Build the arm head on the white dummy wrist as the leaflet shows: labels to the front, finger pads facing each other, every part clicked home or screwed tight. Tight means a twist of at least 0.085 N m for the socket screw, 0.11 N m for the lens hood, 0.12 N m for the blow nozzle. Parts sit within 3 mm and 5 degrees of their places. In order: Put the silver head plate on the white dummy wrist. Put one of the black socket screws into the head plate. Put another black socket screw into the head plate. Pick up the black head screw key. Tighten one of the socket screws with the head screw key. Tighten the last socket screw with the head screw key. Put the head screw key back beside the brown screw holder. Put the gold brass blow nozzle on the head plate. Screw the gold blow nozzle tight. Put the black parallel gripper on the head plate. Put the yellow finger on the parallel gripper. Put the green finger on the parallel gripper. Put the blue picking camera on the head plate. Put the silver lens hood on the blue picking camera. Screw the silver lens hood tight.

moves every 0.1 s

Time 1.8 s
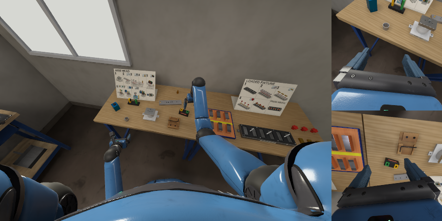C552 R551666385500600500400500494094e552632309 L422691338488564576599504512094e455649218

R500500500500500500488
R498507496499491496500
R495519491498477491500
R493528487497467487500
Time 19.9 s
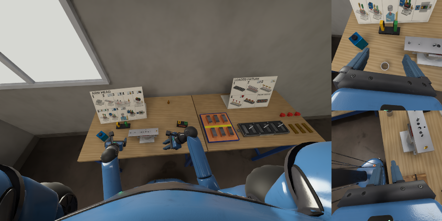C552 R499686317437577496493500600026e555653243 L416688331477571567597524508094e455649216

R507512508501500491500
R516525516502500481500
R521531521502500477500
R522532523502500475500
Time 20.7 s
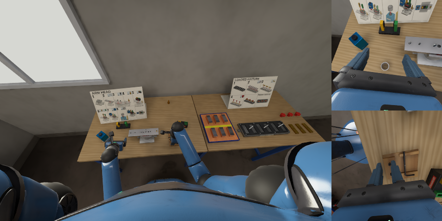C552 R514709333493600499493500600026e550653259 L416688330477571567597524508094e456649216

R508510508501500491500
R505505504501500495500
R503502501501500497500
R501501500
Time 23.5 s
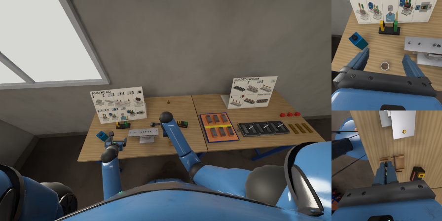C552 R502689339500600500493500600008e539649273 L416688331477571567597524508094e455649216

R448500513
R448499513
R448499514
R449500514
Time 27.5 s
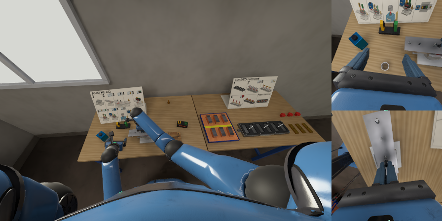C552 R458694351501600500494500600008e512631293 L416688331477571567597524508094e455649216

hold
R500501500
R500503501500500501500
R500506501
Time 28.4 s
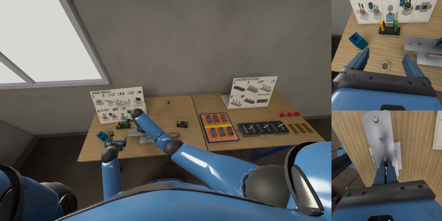C552 R458698351500600500494500600008e512631293 L416688331477571567597524508094e455649216

hold
hold
R500499499
R501499499
R501500500
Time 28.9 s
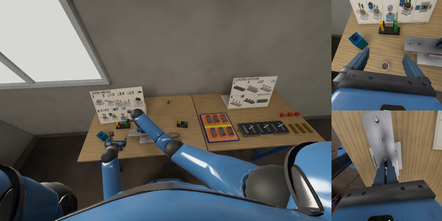C552 R458698351500600501494499600008e513631293 L416688331477571567597524508094e455649216

R501500501
hold
R500500501
R499500501
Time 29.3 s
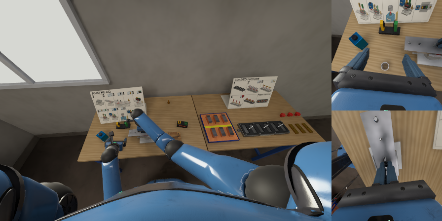C552 R458698351500600500494500600008e513631293 L416688331477571567597524508094e455649216

hold
R499499500
R499500499
hold
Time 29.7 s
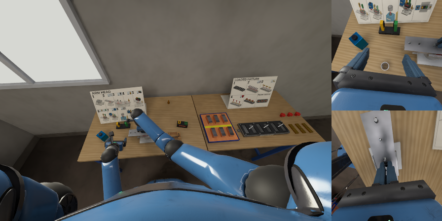C552 R457698351500600501494499600008e512631293 L416688331477571567597524508094e455649216

R500500498
R501499499
hold
R501500501
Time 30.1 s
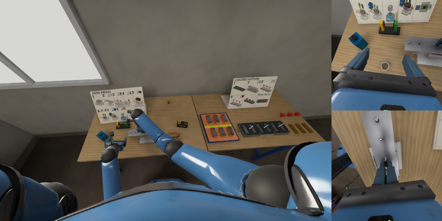C552 R458698351500600501494499600008e513631293 L416688331477571567597524508094e455649216

R500502501
R500504501
R500505500
R500504500
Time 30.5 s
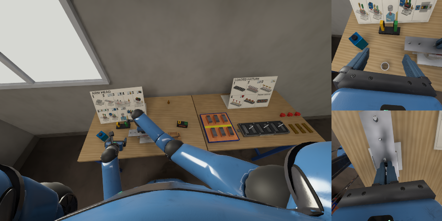C552 R458699351500600500494500600008e512631293 L416688331477571567597524508094e455649216

hold
R500500500
hold
R500500500500500500512
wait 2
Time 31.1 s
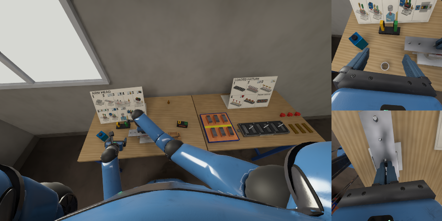C552 R458700351500600500494500600008e512631293 L416688331477571567597524508094e455649216

hold
hold
hold
R500498500
R500491500
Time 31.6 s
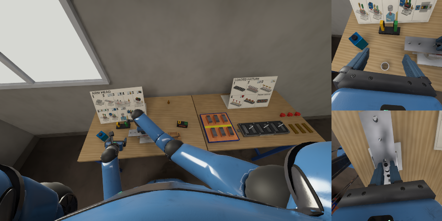C552 R458699351500600500494500600020e512631293 L416688331477571567597524508094e455649216

R502483499
R510481497501502501500
R522483496503505502506
R536490493505508503500
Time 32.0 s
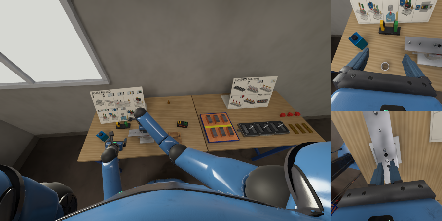C552 R464691350498600504499496600020e518636289 L416688331477571567597524508094e456649216

R546496491506510504500
R551500490507511505500
R551501490507511505500
R551501490507511504500
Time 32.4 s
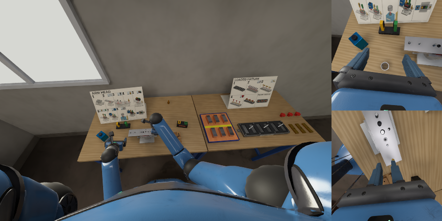C552 R483691346492599514513488598026e534648275 L416688331477571567597524508094e455649216

R551500491507512504500
R550500491507512504500
R550500491507511504500
R551501491507511504500
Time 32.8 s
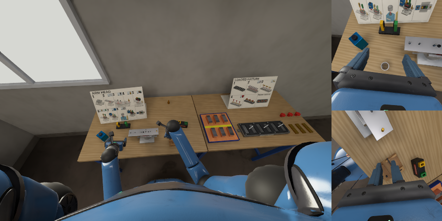C552 R505691342489596526531479593026e549653259 L416688331477571567597524508094e456649216

R549503491506511504500
R540511491501510501500
R529521492495507498500
R517532494486503495500
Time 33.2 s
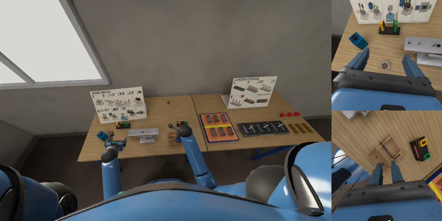C552 R523697338491596526545480587026e554653248 L416687331477571567597524508094e455649216

R508538495480501493500
R503531496483500494500
R501521497488500495500
R501512497492500497500
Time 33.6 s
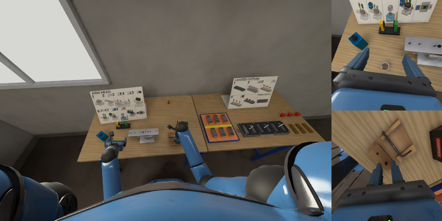C552 R525710336499600503544498590026e551653257 L416688330477571567597524508094e456649215

R501506498496500499500
R501503498
R500501500499500500500
hold
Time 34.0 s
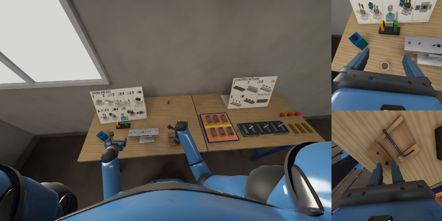C552 R525711336500600500544500590026e550653260 L416688331477571567597524508094e455649216

hold
R500500500
hold
hold
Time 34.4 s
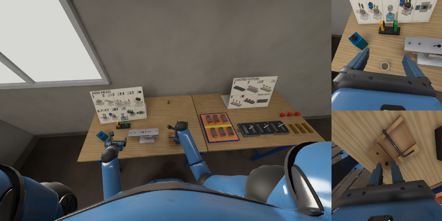C552 R525711336500600500544500590026e550653259 L416688331477571567597524508094e455649216

R499508500
R499516500500500500474
R499512500
hold
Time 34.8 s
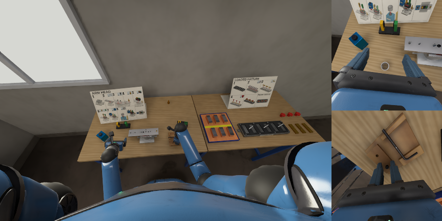C552 R525716336500600500544500590015e550653260 L416688331477571567597524508094e455649216

R500500500
hold
hold
hold
hold
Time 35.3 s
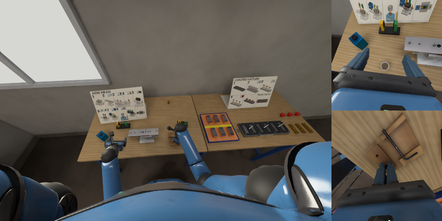C552 R525716336500600500544500590009e550653260 L416688331477571567597524508094e455649216

R500490500
R500479500
R500469500
R499462500
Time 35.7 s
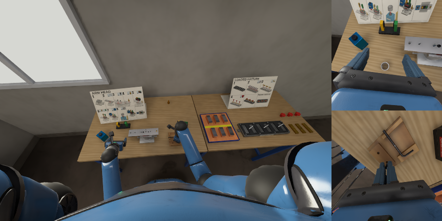C552 R525708336500600500544500590009e550653260 L416688331477571567597524508094e455649216

R495456501
R488455503500499499500
R472468507500493499500
R457484511499488500500
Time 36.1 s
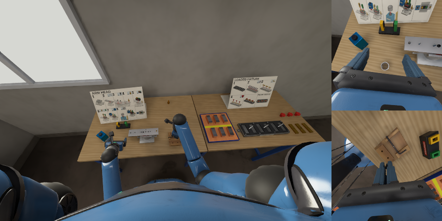C552 R521691337500600501542499591009e547652265 L416688331477571567597524508094e455649216

R449495513499486500500
R447499514500486500500
R448500513500487501500
R449499513500487501500
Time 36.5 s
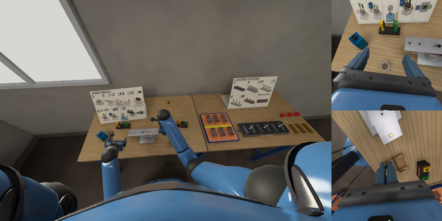C552 R496689343501600500520500598009e537648277 L416688331477571567597524508094e456649216

R449499513501487501500
R448500513501487501500
R450501513500487501500
R455503512500488501500
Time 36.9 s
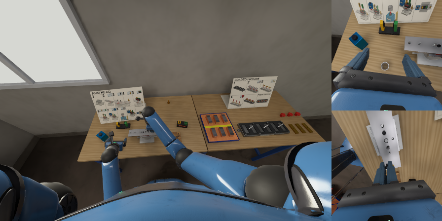C552 R476689348501600500503500600009e523640287 L416688331477571567597524508094e455649216

R472509507500492501500
R489513503
R498511501
R501506500
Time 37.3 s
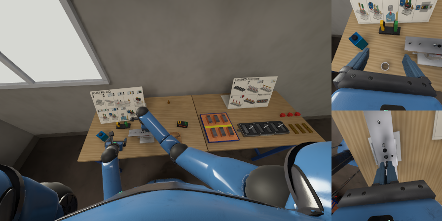C552 R466693351500600500493500600009e519636290 L416688331477571567597524508094e456649216

R501503499
R500502500
hold
hold
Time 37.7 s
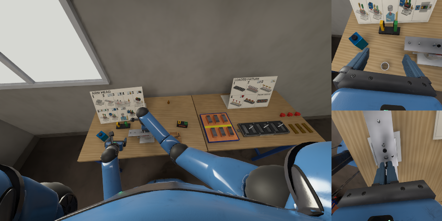C552 R466694351500600500493500600009e518636291 L416688331477571567597524508094e455649216

hold
hold
hold
R500501500
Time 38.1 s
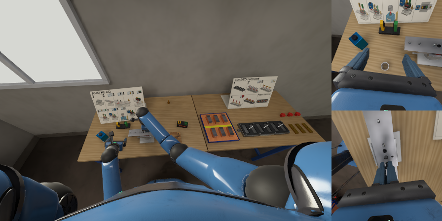C552 R466694351500600500493500600009e518636291 L416688331477571567597524508094e455649216

R499502500500500501500
R499505500
R500508500
R500507500
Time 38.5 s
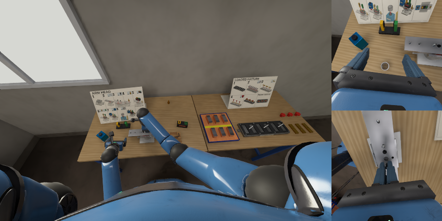C552 R466696351499600500493500600009e519636290 L416688331477571567597524508094e455649216

R500506500
R501506500
R500506500
R500503500
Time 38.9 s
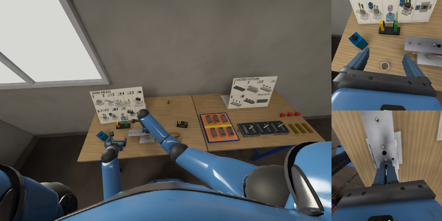C552 R466700351499600500493500600009e519636291 L416688331477571567597524508094e455649216

hold
hold
R500500500500500500511
hold
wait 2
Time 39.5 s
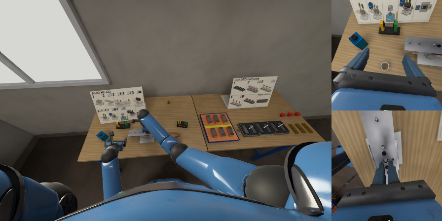C552 R466700351499600500493500600019e518636291 L416688331477571567597524508094e455649216

hold
hold
R500498500
R500491500
R502482500 L503500500499501500460
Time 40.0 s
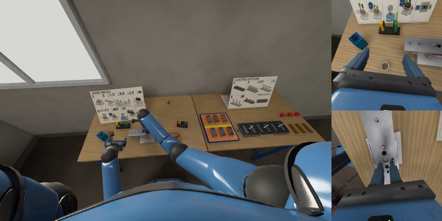C552 R466698351499600500493500600020e519636291 L416688331477571567597524508094e455649216

R509475502502496501500 L518500503496507501460
R518472506505490503500 L535501507492513502460
R530472510508484504500 L547501509489517502460
R540473513511479504500 L553502510487520502460
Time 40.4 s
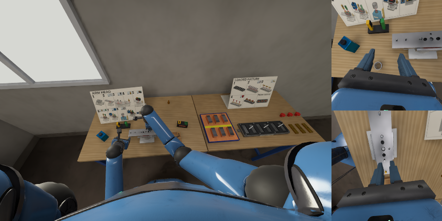C552 R471688353495600505483494598020e525640287 L427688333484576563596526494065e450650218

R544473515513477503500 L555502510487521503460
R545473516514477501500 L555502510487522503474
R545474516514477499500 L554501510487522503500
R544474515515477497500 L553501509487522503500
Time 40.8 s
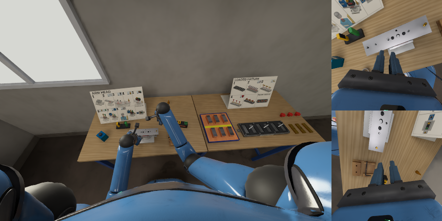C552 R493675360487596524449473581020e537646281 L453689337499587548585526455018e445653231

R544473515516478495500 L553502509488522504500
R545473515517479493500 L553501509488523504500
R545473515517480490500 L553501509488523504500
R545473516517481489500 L553501509488522504500
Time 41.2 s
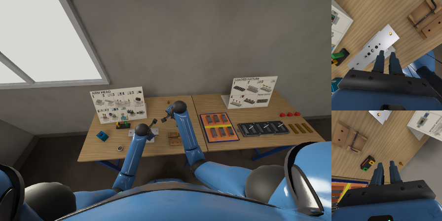C552 R512663366485589543423463552020e544649276 L476690341506595531563520425018e448653249

R546472516517481487500 L552500509488522505500
R546472515517482485500 L551500509489523505500
R545473515516483483500 L551500509489523505500
R544473514515485481500 L550502508489522505500
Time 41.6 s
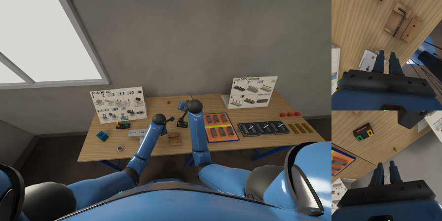C552 R530652372488580558408470523020e550650273 L496690344506599515537512408018e459649269

R539476512513487482500 L545512508491521505500
R531481509510490485500 L536525507492518504500
R517489505506495491500 L521537504495510502500
R505496502 L508543501
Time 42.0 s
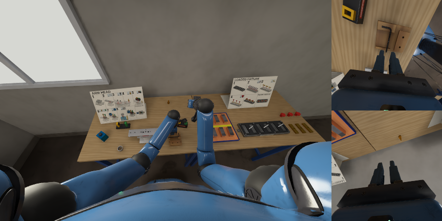C552 R545643377495571570400492502020e552650273 L514700348499600499508499400018e470641281

L500536500
L499524500
L499514500
L500507500
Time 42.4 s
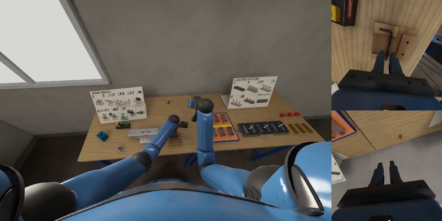C552 R546642377496571571400492502020e553650273 L515712348500600499508499400018e472641282

L500503500
L500502500
hold
L499500500
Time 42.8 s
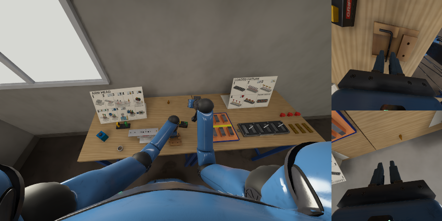C552 R546642377496571571400492502020e552650273 L515713348500600500508500400018e471641282

hold
hold
hold
L502505498
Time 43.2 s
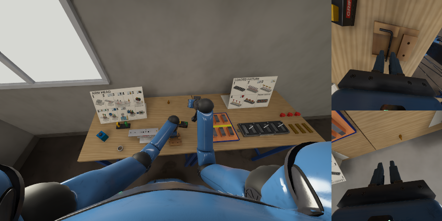C552 R546642377496571571400492502020e552650273 L515713348500600500508500400018e472641282

L503511497
L502512498
L500510500
L500506500
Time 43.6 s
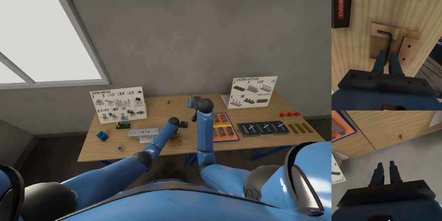C552 R546642377496571571400492502020e552650273 L515718347500600500508500400018e472640283

hold
hold
L500500500500500500482
hold
hold
